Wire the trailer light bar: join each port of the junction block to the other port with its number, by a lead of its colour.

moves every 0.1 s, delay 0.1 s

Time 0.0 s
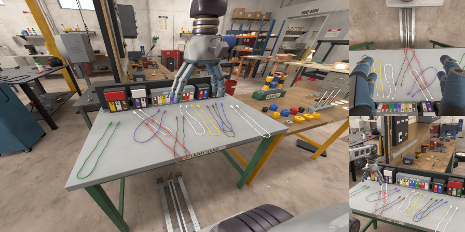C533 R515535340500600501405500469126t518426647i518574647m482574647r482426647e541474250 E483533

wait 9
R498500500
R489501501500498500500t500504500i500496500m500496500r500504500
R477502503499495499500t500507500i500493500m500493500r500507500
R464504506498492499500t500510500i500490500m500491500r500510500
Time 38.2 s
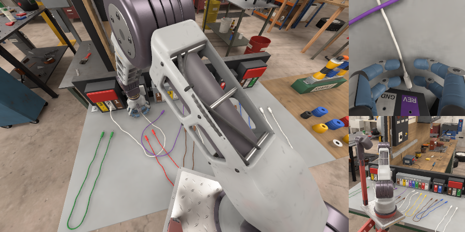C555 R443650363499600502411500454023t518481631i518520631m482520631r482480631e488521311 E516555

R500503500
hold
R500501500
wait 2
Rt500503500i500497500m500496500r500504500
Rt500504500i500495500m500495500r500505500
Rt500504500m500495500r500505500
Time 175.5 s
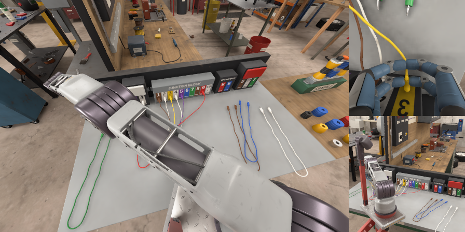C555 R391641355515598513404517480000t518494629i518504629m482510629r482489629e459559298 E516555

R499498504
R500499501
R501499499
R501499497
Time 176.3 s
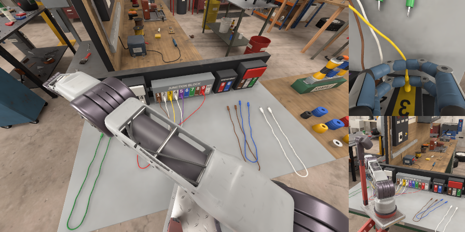C555 R391641354514598513404517480000t518494629i518504629m482510629r482489629e459556297 E516555

R500500499t500504496i500492493m500488492r500512492
R500499499t500491500i500509500m500503499r500497499
R500498499t500487502i500515502m500509501r500491501
R499495497t501487502i500517502m500509501r500491501
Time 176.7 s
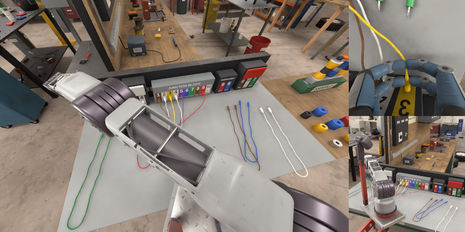C555 R391641354515598513404517480000t518491629i518505628m482512630r482489629e459556297 E516555

R499493496i500511502r500493502
R499490496t500498500i500504501m500502501r500497501
R500487495t500501500r500500501
R502483493i500499500r500501500
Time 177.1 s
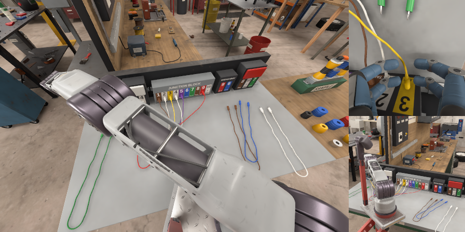C555 R391638353514598513404517480025t519479631i518520631m482520631r482480631e459554297 E516555

R505481491
R512482490500501500500
R519484488499501501500
R527489488498502502500
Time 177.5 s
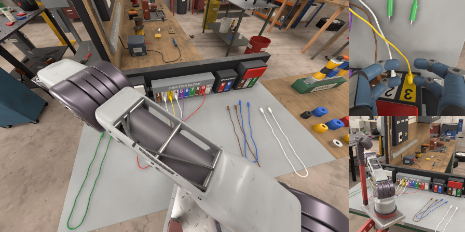C555 R394631349514598513403517480023t519480631i518520631m482519631r482481631e463538294 E516555

R533493489498502502500
R538496489498502503500
R541497488498502503500
R545498487498502503500
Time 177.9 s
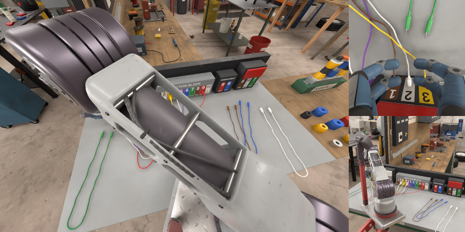C555 R408628344510599510402512482023t519480631i518520631m482519631r482481631e472520292 E516555

R548499485498502503500
R552500484497502503500
R553503484497502503500
R553506484497503503500
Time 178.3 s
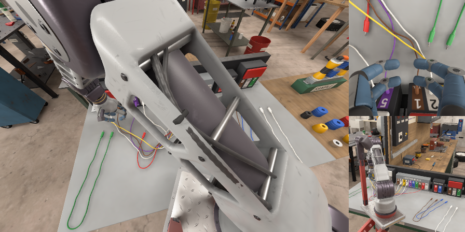C555 R425628339506599508402508484023t519480631i518520631m482519631r482481631e480508291 E516555

R551508485497503503500
R545510487498502503500
R537511489498502502500
R528510491498501501500
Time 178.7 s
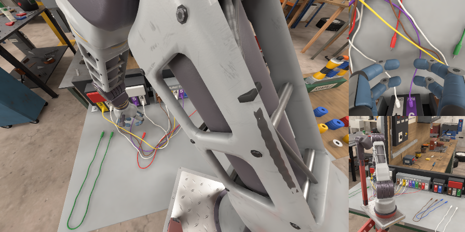C555 R447632333501600504401502488023t519480631i518520631m482519631r482481631e492497290 E516555

R520508494499501501500
R511505497
R504502499
hold
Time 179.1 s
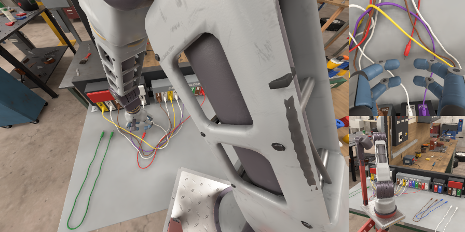C555 R454635331500600503401500489023t519480631i518520631m482519631r482481631e494496291 E516555

hold
R501507495499507500500
R503514491499515500500
R502521492500519500500
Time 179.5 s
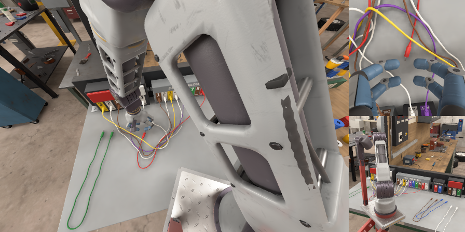C555 R454636329500600502400500495023t519480631i518520631m482519631r482481631e494497291 E516555

R501523497500519500500
R500524499500515500500
R500523500500511500500
R500518500
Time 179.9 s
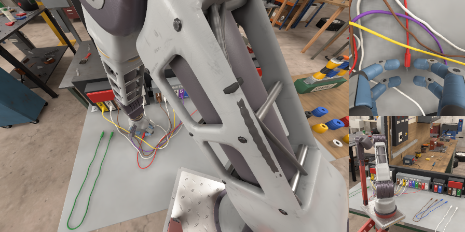C555 R455647328501600502402500520023t519480631i518520631m482519631r482481631e489503295 E516555

R500514500
R499507495
R498503491
R497500486
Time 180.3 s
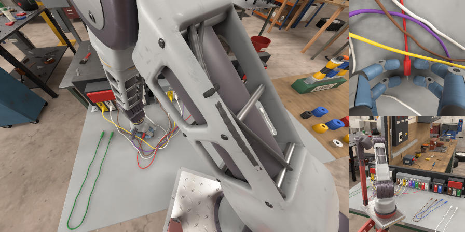C555 R454651326501600502402500521023t519480631i518520631m482519631r482481631e487505296 E516555

R496500484
R496499483
R497500486
R498501489
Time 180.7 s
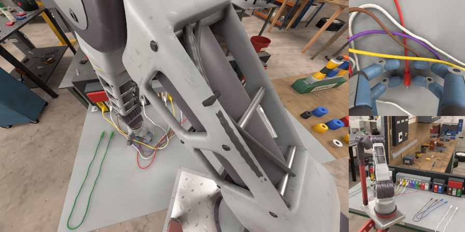C555 R453650320501600502402500521023t519480631i518520631m482519631r482481631e485504292 E516555

R498502492
R499501495
hold
hold
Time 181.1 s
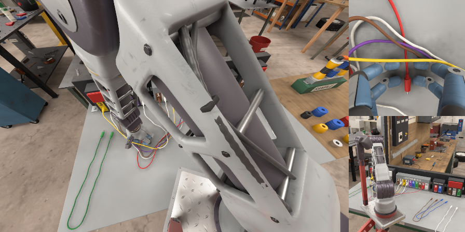C555 R453651318501600502402500521023t519480631i518520631m482519631r482481631e485504291 E516555

Ri500499500
hold
Rt500503500i500496500m500496500r500504500
Rt500505500i500495500m500495500r500505500
Ri500495500m500495500r500505500
Rt500504500i500495500m500495500r500505500
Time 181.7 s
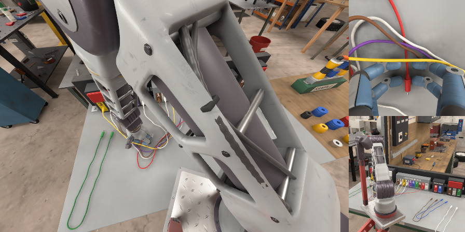C555 R453651318501600502402500521015t519485631i518516631m482515631r482485631e485504291 E516555

Rt500503500i500495500m500495500r500505500
Rt500503500i500495500m500494500r500505500
Rt500503500i500495500m500500499r500500499
Rt500504500i500495500r500500499
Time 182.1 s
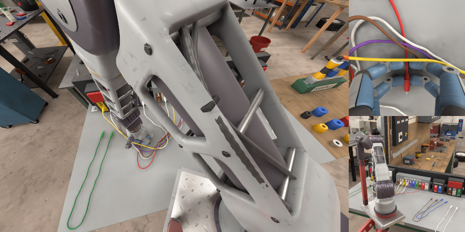C555 R453651318501600502402500521007t519488631i518511631m482512632r482488632e485504291 E516555

R500501500t500504500i500495500
Rt500504500i500495500
Rt500504500i500495500
Rt500504500i500494500
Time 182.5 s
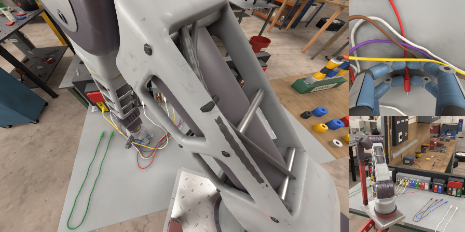C555 R452651318501600502402500521000t519492631i518507631m482514631r482487631e485504291 E516555

Rt500505499i500499499
Rt500504496i500492495m500494497r500507497
Rt500512490i500481486m500482489r500518489
Rt500517485i500472477m500474481r500526481
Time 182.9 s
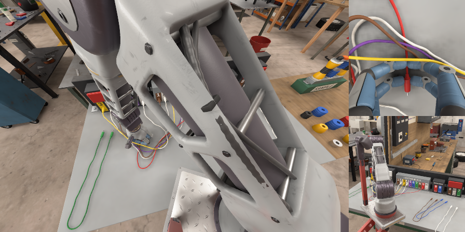C555 R453651318501600502402500521000t519494631i518507631m482512630r482489630e485504291 E516555

R501500503t500518485i500471476m500473480r500527479
R502498509
R504495515t500518485r500526480
R505492520
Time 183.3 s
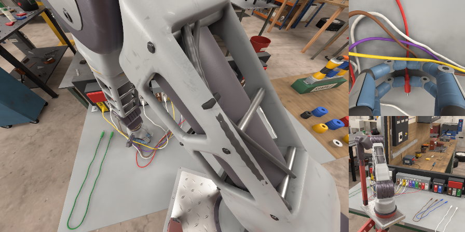C555 R453650320501600502402500521000t519494630i518506631m482511629r482490629e485504292 E516555

R506483521
R507473520500499500500
R507461518500497500500
R508454517500495500500
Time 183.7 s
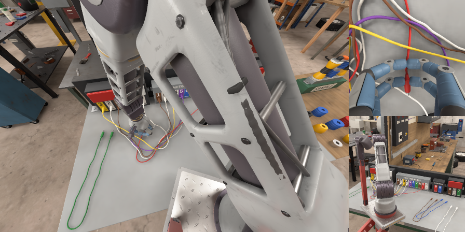C555 R456640329501600502402500520000t519494630i518506631m482511629r482490629e493499293 E516555

R508448517500494500500
R508446517500493500500
R508445517500493500500
R510444517500494500500
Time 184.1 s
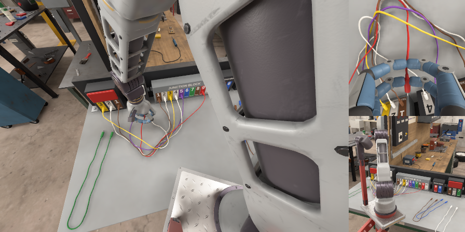C555 R460618336500600502401500510000t519494630i518506631m482511629r482490629e504488287 E516555

R513445518500494500500
R519448519500493500500
R527453519500493500500
R536459519500493499500
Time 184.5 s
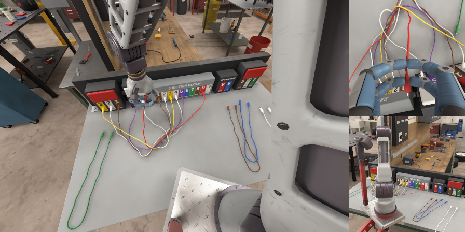C555 R467597343499600502400499501000t519494630i518506631m482511629r482490629e515481282 E516555

R544467519500494499500
R549475518500494500500
R553480517500493500500
R554483516500493500500
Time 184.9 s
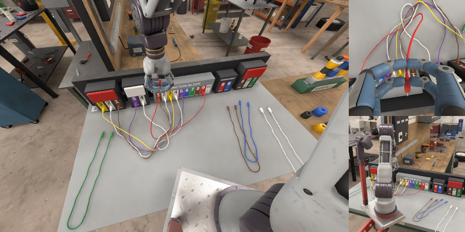C555 R484586349499600502400499493000t519494630i518506631m482511629r482490629e524477279 E516555

R554484516500494499500
R553485516500494499500
R547486514500494499500
R538489511500495500500
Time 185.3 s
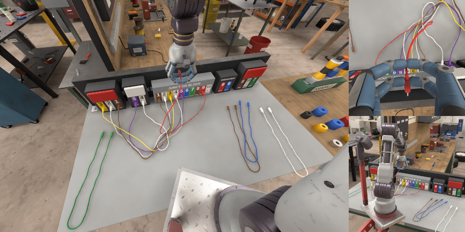C555 R508579357499600502401500483000t519494630i518506631m482511629r482490629e535474277 E516555

R525492507
R512497504
hold
hold
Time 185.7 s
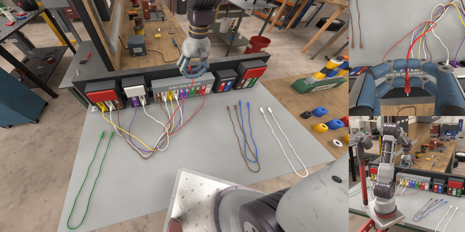C555 R514577359499600502402500481000t519494630i518506631m482511629r482490629e538474277 E516555

hold
R504503501
R510507503
R517512505
R521515506
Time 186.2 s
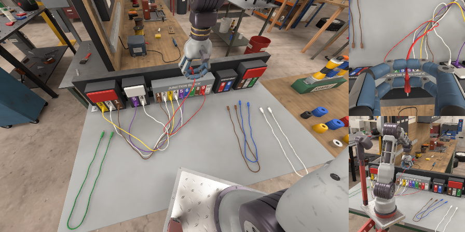C555 R518580360499600502402500481000t519494630i518506631m482511629r482490629e538474278 E516555

R527518507
R531521508
R537525510
R541528512m500474481
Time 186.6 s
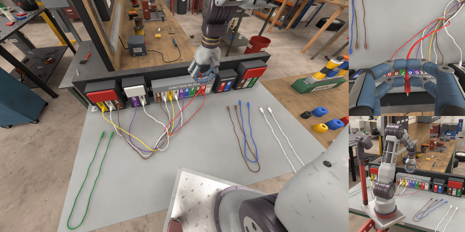C555 R530588363499600502402500481000t519494630i518506631m482511629r482490629e542476284 E516555

R545531513501499500500
R547532513
R548532513
R547532513
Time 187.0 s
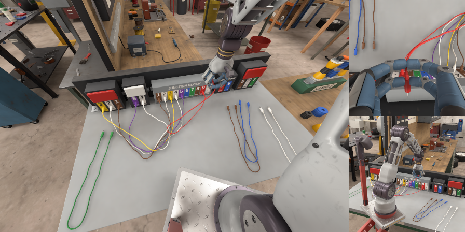C555 R549601369499600502402499480000t519494630i518506631m482511629r482490629e549481294 E516555

R547532513
R547532513t500519485
R546534513
R543537513
